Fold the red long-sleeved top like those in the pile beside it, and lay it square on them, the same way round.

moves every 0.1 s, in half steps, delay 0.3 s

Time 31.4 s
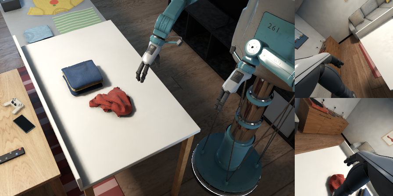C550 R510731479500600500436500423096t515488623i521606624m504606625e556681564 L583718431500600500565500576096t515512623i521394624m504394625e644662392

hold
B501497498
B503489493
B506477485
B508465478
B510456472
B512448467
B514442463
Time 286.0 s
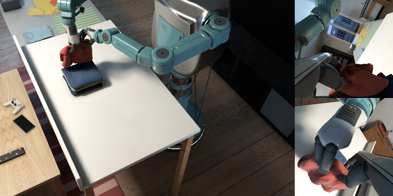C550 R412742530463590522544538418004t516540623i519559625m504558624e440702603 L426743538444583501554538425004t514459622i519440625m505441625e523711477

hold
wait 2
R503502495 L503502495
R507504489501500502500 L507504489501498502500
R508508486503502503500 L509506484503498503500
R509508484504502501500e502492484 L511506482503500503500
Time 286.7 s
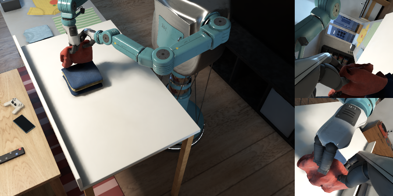C550 R413742530463590522544538418004t516540623i519559625m504558624e440702603 L426743538444583501554537425004t514459622i519440625m505441625e524711476

R511508482504500501500 L511506482503500503500e513502481
R512508480506500502500 L512508480503500503500e516502479
R512508478 L512508480503500503500e518506480
R512510478504500501500 L514510477504500501500e520512479
R513510476505500503500 L514510477506500502500
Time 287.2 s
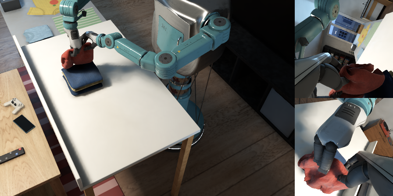C550 R415744526462589525543540419004t516540623i519559625m504558624e440701599 L429745534442581502554540426004t514459622i519440625m505441625e527713472

R514510477505502503500 L513510476505500503500
R515510475505502503500 L513510475505500503500
R514512477506500502500 L515510475505500503500
R514512477506500502500 L514510477505500503500
R514512477505500503500 L514510477505500503500
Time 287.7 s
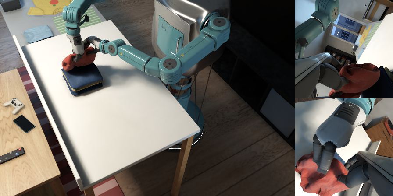C550 R418746520461587529541545421004t516540623i519559625m504558624e442701592 L432747528440580505553544427004t514459622i519440625m505440625e532716467

R513512476505500503500t504535481 L514510477503500503500
R512510478505500503500 L513510476503500503500
R512510478 L512510478505500503500
R512510480503500503500m500489495 L512508480505500503500
R511510482504500501500i500475489 L511508482503500503500
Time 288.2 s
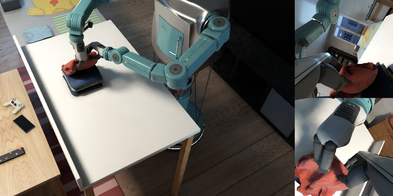C550 R422749514459585533540550423004t516539623i519559625m504558624e445702584 L436750522438578509551549429004t514459622i519440625m505440625e538718462

R511508482504500501500 L509506484503500503500
R509508484503498503500 L509506484
R507506488t504536480m501489495 L508506486502500501500
R504504493502500501500
hold
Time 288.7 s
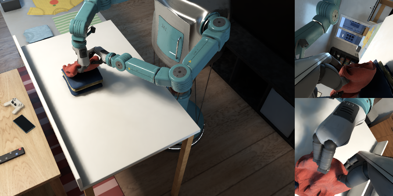C550 R425752509458583537539553425004t517539623i521559625m503558624e448702577 L439752517435575512549553431004t514459622i519440625m505440625e542718458

Rm502489495
hold
hold
hold
hold
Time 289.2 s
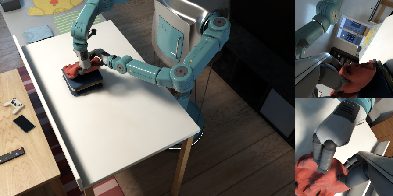C550 R426753507457582538539555426004t517539624i522558625m504557624e450702574 L440753515435575513549554432004t514459622i519440625m505440625e543717457

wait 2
R499500504502500501500 L499500502501498502500
R496502507504500501500 L497500505503498503500
R495504509503500503500 L494502507503500503500
R495504509503500503500 L494502509503500503500
R495504509506500502500 L495504509505500503500
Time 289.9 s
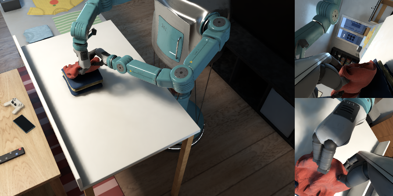C550 R426753508457582538539555426004t518539624i522558625m505557624e450702575 L440753516435574513549555432004t514459622i519440625m505440625e543718457

R495506509506500502500 L496506507505500503500
R496508507505500503500 L496506507505500503500
R496510507505500503500 L496508507503500503500
R497510503 L497508503503500503500
R499512502 L498508501
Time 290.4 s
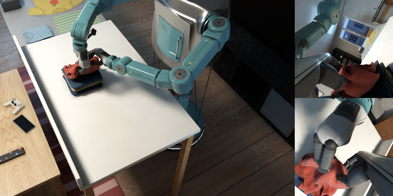C550 R424754510455579541537559428004t518539624i522558625m505557624e449702575 L438754518433572516547559434003t514458622i519440625m505440625e543721459

R500512500501500498500 L500508500
R500512500 L500510500
R500512500499502498500 L500512500498500499500
R500512500497502497500 L500512500499500498500
R500510500 L498510499499500498500
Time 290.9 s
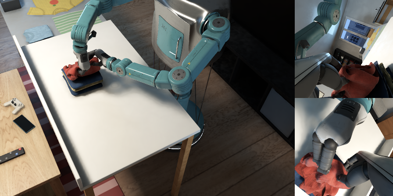C550 R424757511455578543537560429004t518539624i522558625m505557624e450704575 L438756519432571517546561436003t514458622i519440625m505440625e542723460

R500510500499500498500 L498510499497500497500
R500512500499500498500 L500510500
R500512500497500497500 L500510500499500498500
R498510499 L500512500499502498500
R498510499499502498500 L500512500497502497500
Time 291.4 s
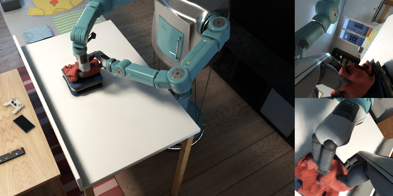C550 R424760511457580542538558428004t518539624i522558625m505557624e450706575 L437759519433573516548558434003t514458622i519440625m505440625e541722460

R500510500497502497500 L501512498497500497500
R500510500497500497500 L501512498497500497500
R500512500497500497500 L500510500497500495500
R500512500497500497500 L500510500497500495500
R500510500495500497500 L501512498497500497500
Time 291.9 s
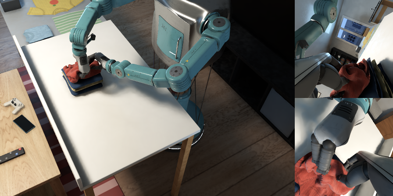C550 R424762511459582540538555426004t518539624i522558625m505557624e449707576 L438762519435574515548556433003t514458622i519440625m505440625e540720461

R501510498495500497500 L501512498495502497500
R501512498497502497500i498475488 L501512498495502495500
R500512500497502497500 L499510498497500495500
R501510498495500495500 L501512498497500495500
R501510498495500495500 L501510498495500495500
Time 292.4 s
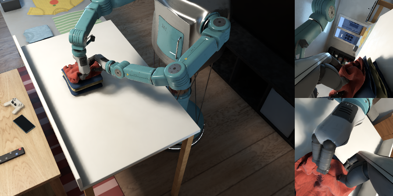C550 R424765510462585537540551424004t518539624i522558625m505557624e449710577 L438765518438577513550551430003t514459622i519440625m505440625e538718461

R501510498495502497500 L501510498495500495500
R501510498495502497500 L501510496495500495500
R501508496497500497500 L501508496495500495500
R501506498497500497500m500488494 L501506496
R501504498
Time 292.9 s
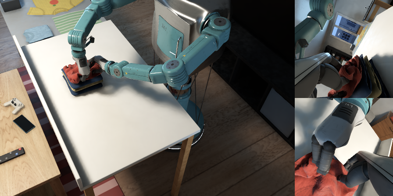C550 R425768510466588534541546421004t517539624i520559625m505557624e448712579 L438768518441580510552547428004t514459622i519440625m505440625e536714462

hold
hold
hold
hold
hold
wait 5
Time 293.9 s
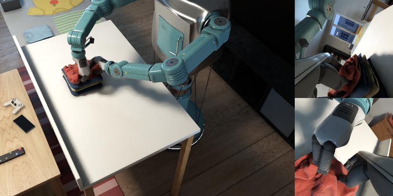C550 R425769509467589532541544420004t517539624i520559625m505557624e448713579 L438769517443582509553545428004t514459622i519440625m505440625e535712462

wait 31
Rt503531484i500478490m499490495 Lt505473487i501522491m500511495
Rt500516494i500488496m499495498 Lt503488495i502512496m500506497
R501502498497500497500t499498500i502499500m499502501 L500502500495502495500t501505501i502502500m499500500
R501500498493500496500t499496501i502500500m500501501 L501500498486502490500t502507502i503500500
R501500498489500495500t499492501i502504500m500505501e491500518 L501500498485502488500t501511502i502496500m500496500
R501500498487500494500t499496500i501501500m500502500 L501500496488500491500t501507501i502498500m500498500
R501498496488500493500t499491500i501506500m500506500 L502500494489500493500t501510500i502494500m501493500
R501500496489500493500t500496500i500501500m500500499 L503500497491500494500t500503500i501498500m500496500
R501500496491500495500t500491500i500505500m500505500 L503498497493500494500t500504500i501493500m500491500
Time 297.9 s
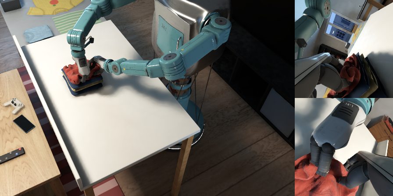C550 R425769509470591528543539418011t515534625i521560625m504560626e447713581 L439769517448585504554536424013t515466624i520439625m504439625e532704464

R503500497493500496500t500496500i499501500m500501500 L503500497495500497500t499500500i500496500m500494501e491474510
R503500495495500497500t500491499i500506500m500507500 L503500497495500497500t500503500i500492500m500492501e493474511
R502500494495500497500t500496499i500501500m500502500 L503500497495500497500t500501500i499496500e493476511
R502500494494500498500t500492499i500506500m500506500 L503500497497500497500t500505500i499494500m500493500e494480509
R501498496494500498500t501496500i500503500m500503500 L503500497497500497500t500503500m500496500e496482507
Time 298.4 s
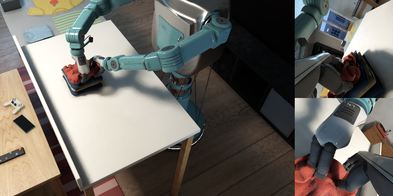C550 R426769507474595519544529415025t515525624i521565625m504565625e446714585 L440769515452588497556528422029t515474625i522431625m504430625e530698467

R501500496t501493500i500507500m500506500 L503500497497500497500t500506500i500494500m500494500e496484507
R503498495497500497500t501496500i500503500m500503500 L502498494497500497500t500503500i500497500m500497500e497482510
R503500495497500497500t500494500i500506500m500506500 L503500495497500497500t500505500i500495500m500495500e496484507
R501500496496500499500t500499501i500502500m500503500 Le497486505
R501500496496500499500t500499501i500505500m500505500 L503500497499500498500t500505500i500495499m500495499
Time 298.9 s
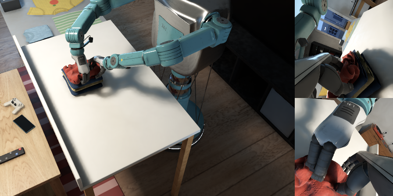C550 R426768506476596515545525414040t515517624i521572626m504572625e446715585 L441768514454589494556523421041t515478624i521423625m504422625e529693469

R503498495t500502501i500502500m500502500 L502498494496500499500i500497500m500498500
R503500495499500498500t500499500i500505500m500505500 L503500495t500505500i500497500m501496500
R504500493t500501500i500502500m500501500 L503500497499500498500i500501501
R502500494498500499500t500495500i500506500m500506500 L503500495499500498500t500505500i500499500m500496499
R501500496496500499500t500495500m500504500 L503498497i500501500m500497500
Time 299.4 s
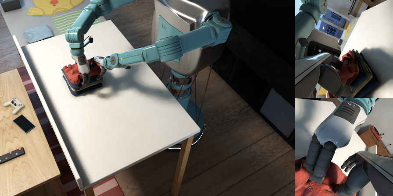C550 R427768505478597512545521413050t515513624i521578626m504578625e446716585 L441768512456589492557520420053t515485624i521417625m504416625e528689470

R501500496t500495500 Li500499500
Rt500497500 L501500498m500502501
R500494500 L501494498i500501500
R500486500 L500486500i500501500m499503500
R501474498t500501500 L502476501
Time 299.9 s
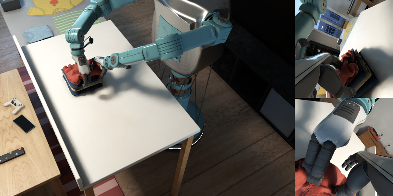C550 R428768503479597510545519413060t515509624i521584626m504584625e446716585 L442768512457590491557519420061t515490624i521415625m505412625e528687471

R501466498 L502466501
R501458498t500502500 L504458501m500501500
R499452498 L506454502
R497450495 L508452502
R495452495 L508452502e511448520
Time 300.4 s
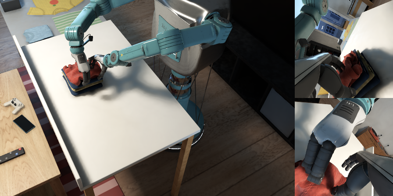C550 R428763503479597510546519413061t515508624i521584626m504584625e446714585 L443763511457590491557519420060t515490624i521416625m504415625e528681472

R497458495 L508456502e513458514
R497464495 L508466502e512470507
R497476497 L506476502e509480505
R497484497 L503484503e505486505
R498492499 L501492502e504494499
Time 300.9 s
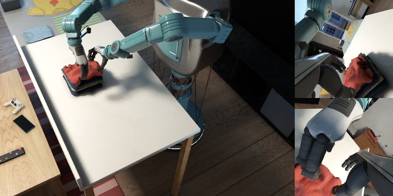C550 R427751502479597510545519413060t515509624i521584626m504584625e446708583 L444751512457590490557519420060t515490624i521416625m504416625e531668477

Le502498499
L501500498
hold
Ri500499500m500499500 Lt500499500i500501500m500501500
R494500507t500503500i500498500 L496502514499500498500t500497500i500502500
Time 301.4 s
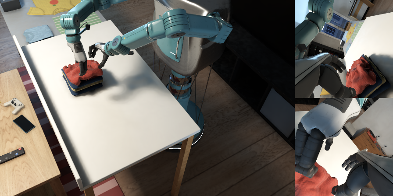C550 R427747501479597510545519413060t515509624i521584626m504584625e446705582 L445747512457590490557519420060t515490624i521416625m504416625e532665477

R484502514498502499500t500501500i499500500 L490502530500500494500t501500500i500501500
R475502524496502499500t500503500i500499500m500499500 L482502543500498492500t500497500i500502500m500501500e474492549
R472502528494502498500t500511499i500493499m500495499 L481504547500498492500t501489499i500507500m500504500
R472502528494504498500t500503500i500497500m500497500 L483506549503498490500t500497500i500503500m500503500
R469504529494504498500t500509499i500494499m500496499 L481506549503498488500t500492499i500506499m500504499e473494578
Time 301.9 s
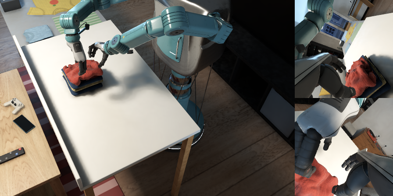C550 R426747502479597510545519413058t515510624i521583626m504583625e445706583 L445747514458590490557518420057t515489624i521417625m504417625e530663482

R466506532494504498500t500499500i500500501m500500501 L482506545501498488500t499501500i500501500m500501500e476502566
R467508530492504498500t500502500i500498500m500499500 L484508537502498486500t500499500i500502500m500501500e479512548
R469508529492504500500t501510499i500492500m500496500 L486508529504498486500t500491499i500507500m500504500e480518534
R469508529494504500500t500501500i500496500m500497500 L486510527504498486500t500499500i500502500m500503500e484522523
R472508528494504498500t500501500i500499500m500499500 L488510528504498486500t500499500i500502500m500504500e486524515
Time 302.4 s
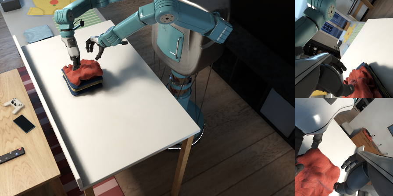C550 R417748510481598505542513410045t515519624i521578625m504579625e443708591 L440749528468594491560513421044t515481624i521423625m504421625e523663499

R474510526492504498500t500506499i500496499m500497499 L489510526502498486500t500498500i500502500m500501500e487526511
R475512524494504498500t500500501i500498500m500497500 L490510520501498488500t500502500i500500501e484526512
R477512523494504498500t500504500i500496500m500498500 L490510514501496488500t500501500i500500501m500501500e491522512
R486510513t499497501i500501501m500501501 L495508509t501489498i500507498m500505499e491518504
R495506505498502499500i500501500m500498500 L497504503501500496500t500499500i500501499m500503500e495516486
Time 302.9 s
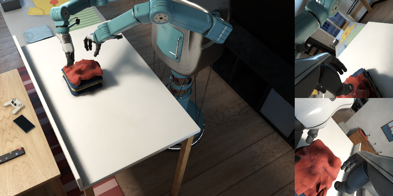C550 R410750517482598499539506408037t515522624i521573625m504576625e441711599 L437751535481598493563506422038t515479624i521427625m504425625e519668505

R500500500 L500500500t500495500i500504499m500501500e499514473
Lt499505501i500497501m500500501e501516465
R500500500t500499500 Le500516471
Le501516473
Le502520469
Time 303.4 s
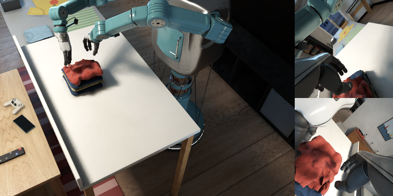C550 R406752520483598497537503407035t515523625i521572625m504573625e441712602 L436753537487599493564503423031t516475623i521430625m504428625e517673504

Le499522473
Le499524475
Le501526471
Re500504500 L500500500e501532471
Le503534472
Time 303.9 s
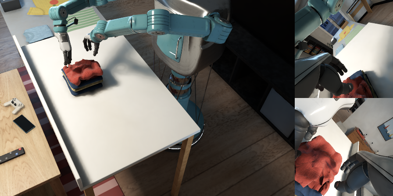C550 R406752520483598497537503407035t515522625i521572625m504572625e441712602 L436753537487599493564503423035t515478624i521429625m504428625e517678496

Re499494502 Le501538473
Le502544476
Le501548480
Le503552482
Le501552488
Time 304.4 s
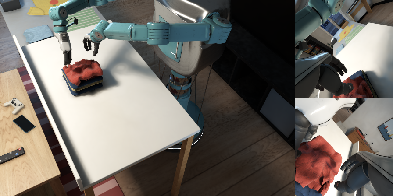C550 R407752520483598497537503407035t515522625i521572625m504572625e441712602 L436753537487599494564503423035t515478624i521429625m504428625e517687489

Rt500501500 Li500501500m500501500e502556492
R497502503498500499500t500503499i500499500 L498502501501498498500t500498500i500502500e499546502
R489508510496502499500t501508498i500496499m500498499 L497506503500498494500t501493499i500505499m500503499
R486512515496504499500t500502500i500499500m500499500 L497508505500500492500t500498500i500501500m500501500
R488512513496502499500t501508499i500495499m500497500 L498508506500500492500t501492499i500505499m500503499
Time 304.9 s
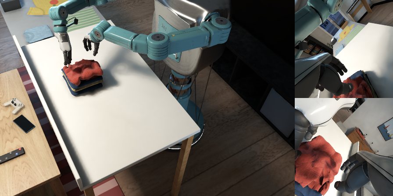C550 R406752520483598497537503407035t515522625i521572625m504572625e441712602 L436753537487599494564503423035t515478624i521429625m504428625e518701485

R494508509t501515496i500490498m500495499 L499506502502500494500t500502500i500499500m500499500
Rt500501500i500499500m500499500 Lm500501500
R500500500500502500500t499492502i500504502 Lt499504501i500497501
R500500500i500506502
Rt500494501m500500501 Lm500500501
